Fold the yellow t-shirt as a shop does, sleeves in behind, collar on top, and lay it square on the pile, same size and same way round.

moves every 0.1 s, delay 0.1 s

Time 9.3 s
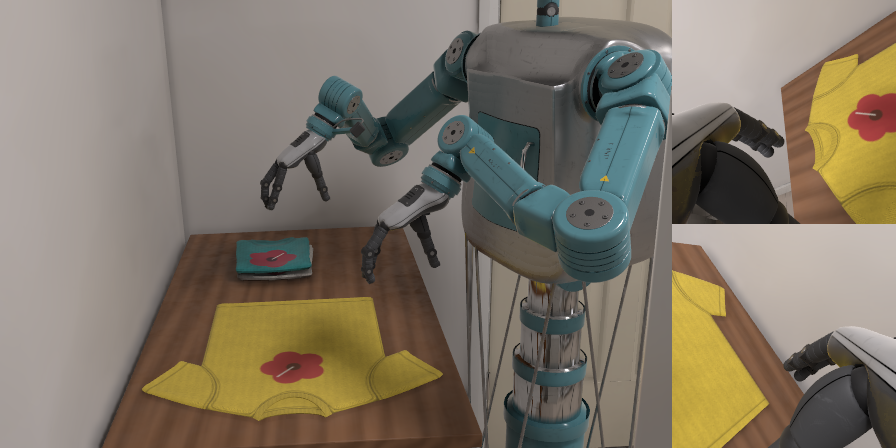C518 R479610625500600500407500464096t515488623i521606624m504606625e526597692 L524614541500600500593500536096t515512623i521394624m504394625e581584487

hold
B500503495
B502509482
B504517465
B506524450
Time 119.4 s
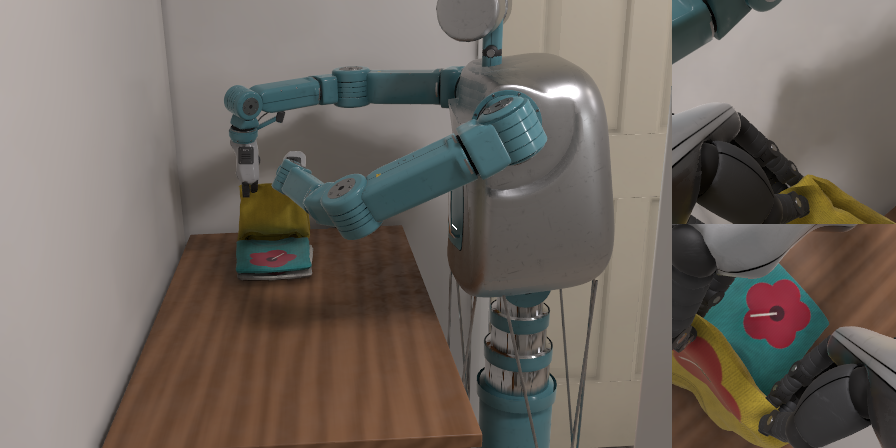C518 R446623696489571569501570428001t516535625i522551625m505552625e508568716 L473622696490572569501569428002t514469624i521452625m504451626e506601582

R501510491 L500509491
R501506495 L500506494500501499500
R500501498
hold
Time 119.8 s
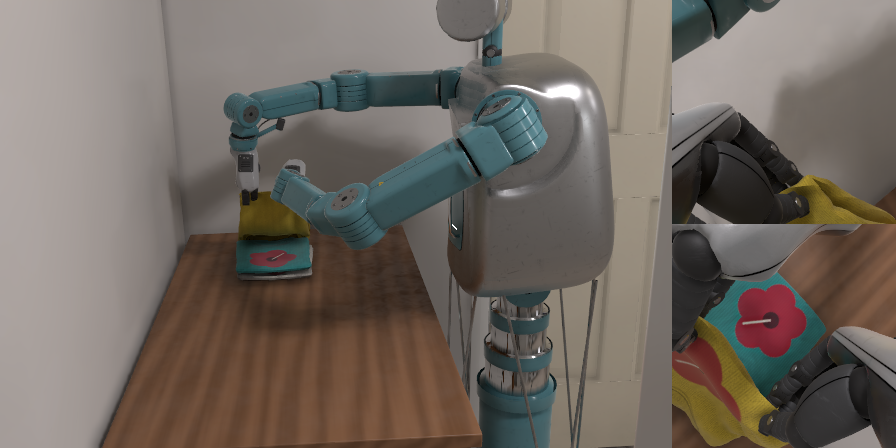C518 R446627693490572569500569428001t516535625i522551625m505552625e508570713 L473626693492572569501569428002t514469624i521452625m504451626e507605579

hold
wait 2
R500500501
hold
hold
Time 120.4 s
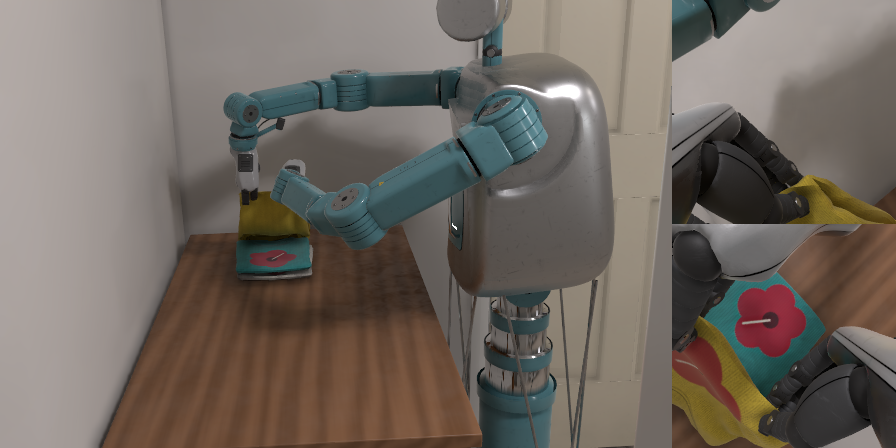C518 R446626693490572569501569428001t516535625i522551625m505552625e508570713 L473626693492572569501569428002t514469624i521452625m504451626e507605579

hold
R500500496 L500500496
R501500491500500499500 L500500491
R501500487 L501501487501501500500
R501501485 L501502485501501499500
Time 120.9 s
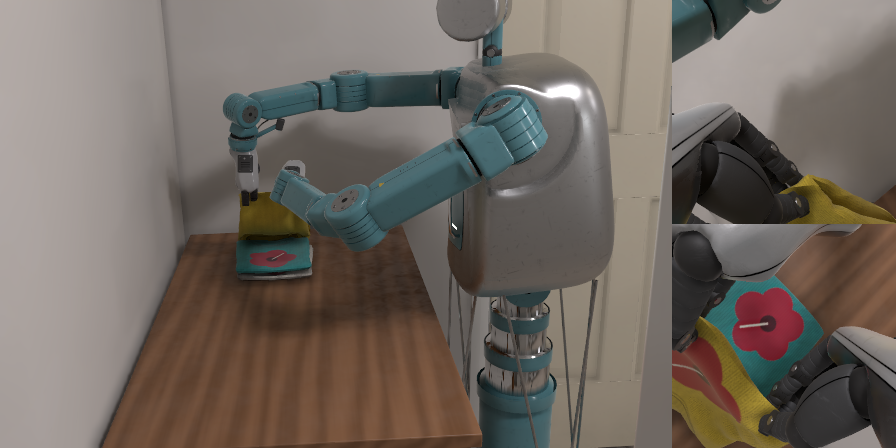C518 R447626691491572569501569428001t516535625i522551625m505552625e507570712 L473626691492572569501569428002t514469624i521452625m504451626e507605578

R501503483499501499500 L501503484
R501503483 L500504483500501499500
R501504483 L501505483500502499500e502503486
R501505483499500499500 L501506483500502498500e503503486
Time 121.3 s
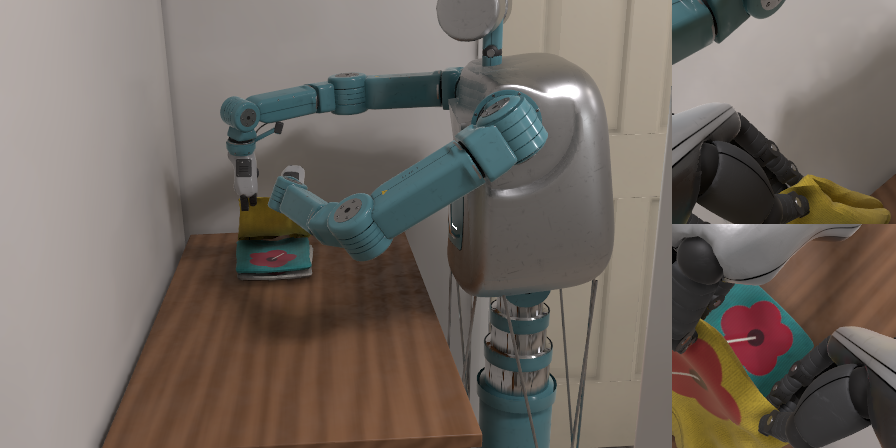C518 R447627683492573568501568427001t516535625i522551625m505552625e506571707 L474627684495572570501570428002t514469624i521452625m504451626e509608572

R500508484499501499500 L500508484e505505488
R500509485 L500510485500501499500e506507491
R501510487 L501511486500501499500e506508492
R501511489499501500500 L501511489500502499500e506507494
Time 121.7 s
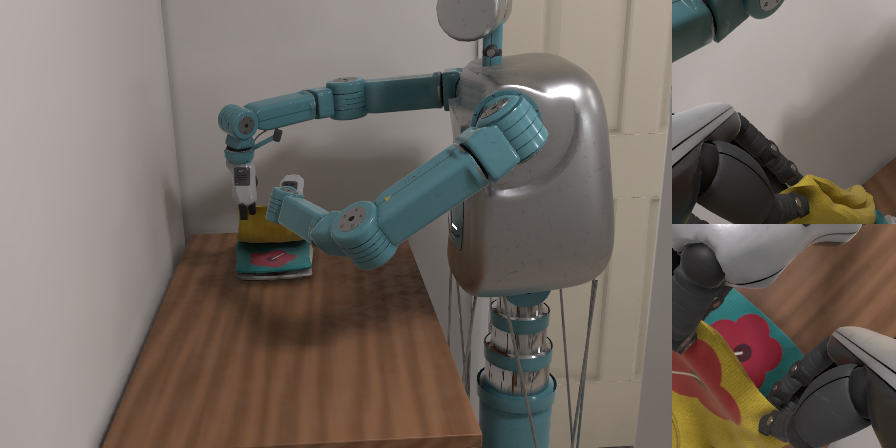C518 R447631676493573568501568426001t516535625i522551625m505552625e505573699 L474631676497572570501570428002t514469624i521452625m504451626e511610566

R501510490 L501510491
R500508493 L500508492
R500505496500500500500 L500505496
L500502499
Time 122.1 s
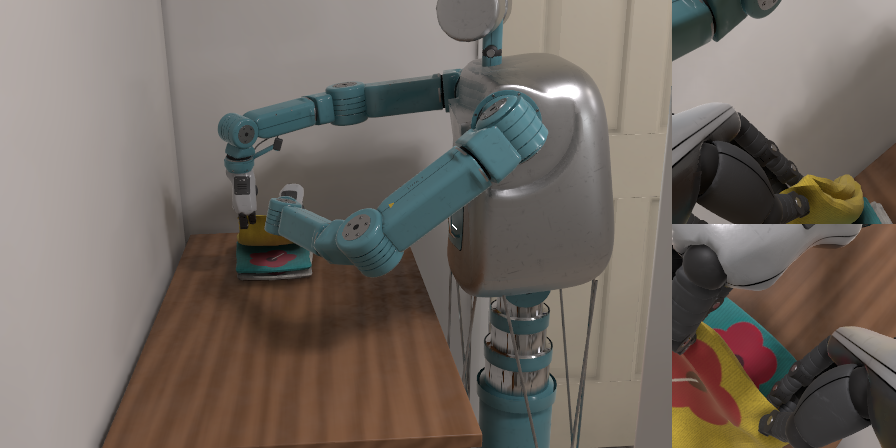C518 R447635673494574567501567426001t516535625i522551625m505552625e505575696 L474635673499572570500570428002t514469624i521452625m504451626e513613564

R500500500
hold
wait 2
R500503498 L500503497
R500506495499500499500 L500507494500500499500
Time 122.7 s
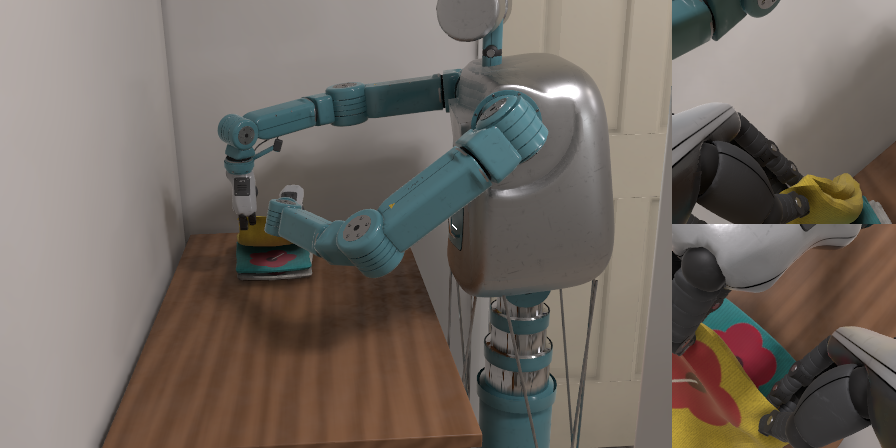C518 R447635673494574567500567426001t516535625i522551625m505552625e505575696 L474635673499572570500570428002t514469624i521452625m504451626e513613564

R500509492 L500510492
R500511490499501499500 L501511492
R501513490498501500500 L501513491499500500500
R501514490498500500500 L500514490
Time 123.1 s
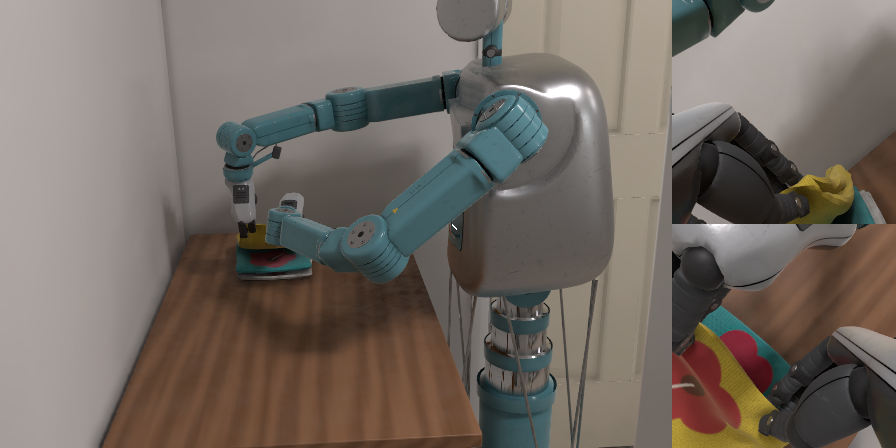C518 R447640669496575566501566425001t516535625i522551625m505552625e505577692 L474639670499572570501570428002t514469624i521452625m504451626e514615563

R500515492498500499500 L500515491499501499500
R500515492498500499500 L501515492499501499500
R500514493498500500500 L501515493498500500500
R501513494498500501500 L501514494
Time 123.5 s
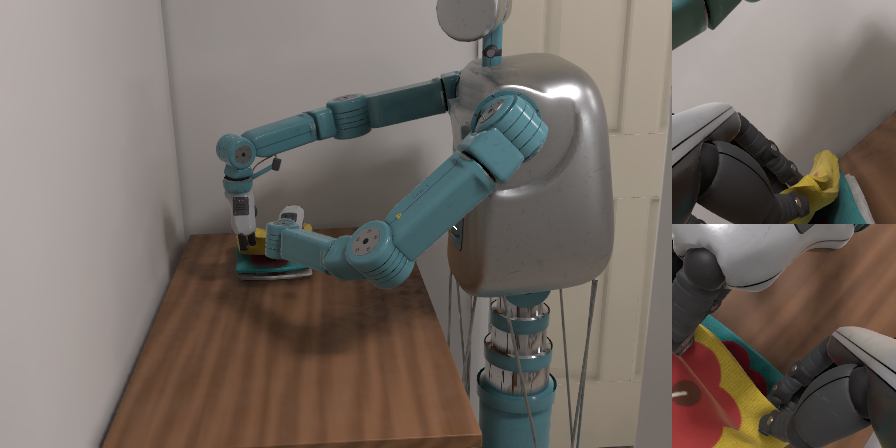C518 R447646665497577563501563423001t516535625i522551625m505552625e506580687 L474646666500573568501568427002t514469624i521452625m504451626e517617562

R500511496 L500512495
R500510497499500500500 L500509497
R500506498 L500505498499500500500e499498499
R500502499499500500500
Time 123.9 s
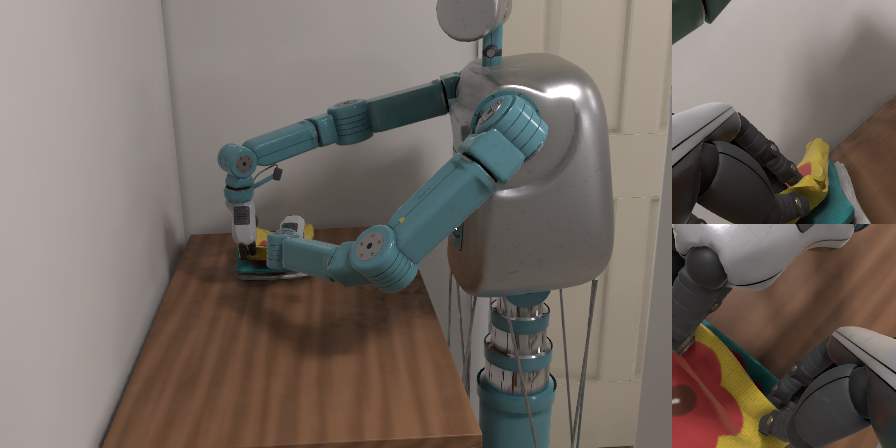C518 R448651664496578562501562421001t516535625i522551625m505552625e507583684 L474651664500574567501567426002t514469624i521452625m504451626e518619562

hold
R500500500
hold
R500499499500499500500 L500500500500498500500
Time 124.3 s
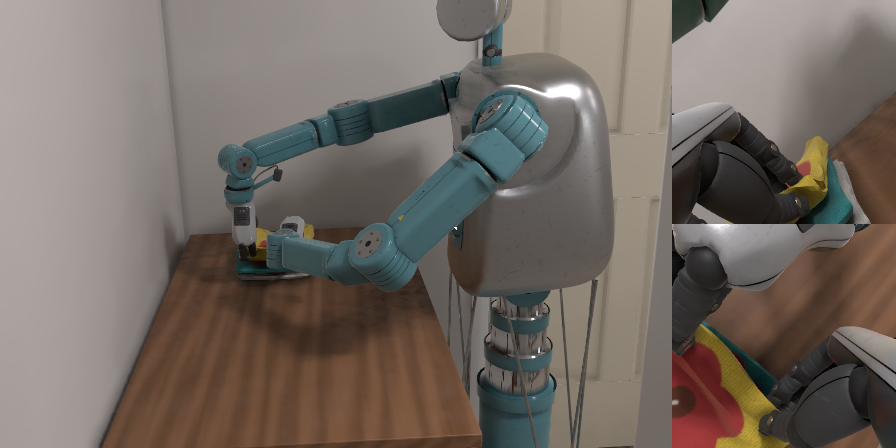C518 R448651663496579561501561421001t516535625i522551625m505552625e507583685 L474651664500574567501567426002t514469624i521452625m504451626e518618562

R500499498500498500500 L500499500501496500500
R500499497500497500500 L500499500501495500500
R499499497500497500500 L499500500500495500500
R499500497500497500500 L499500501500496500500
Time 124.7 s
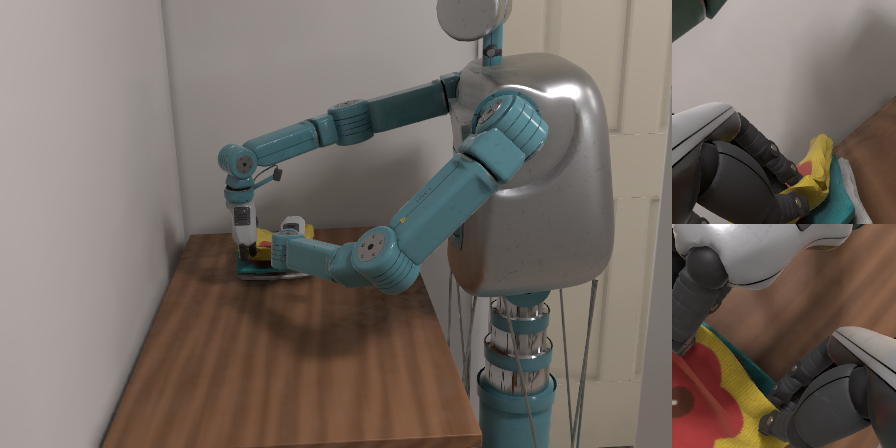C518 R447651663494579561503561421001t516535625i522551625m505552625e507583684 L474651664496574567505567426002t514469624i521452625m504451626e519619560

R500500497500496500500 L500501501500497500500
R500501497500496500500 L500501501500497500500
R500501497500496500500 L500501500500497500500
R500502497500496500500 L500502500500498500500
